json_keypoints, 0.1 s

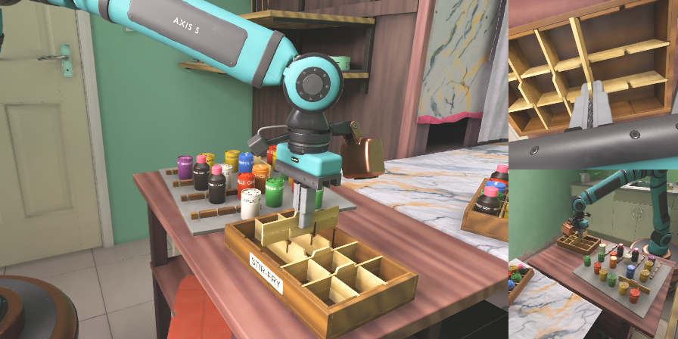R 666 -434 82, -1 0 -100, -6 100 0, 3. Camera 332 -891 347, 44 84 -31, 89 -46 2
{"arm": {"points": [666.3, -434.0, 202.3, 666.4, -445.8, 82.3, 664.9, -423.0, 82.2]}}

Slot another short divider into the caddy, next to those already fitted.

{"arm": {"points": [670.1, -434.7, 197.3, 664.6, -444.8, 77.4, 663.3, -424.9, 77.5]}}
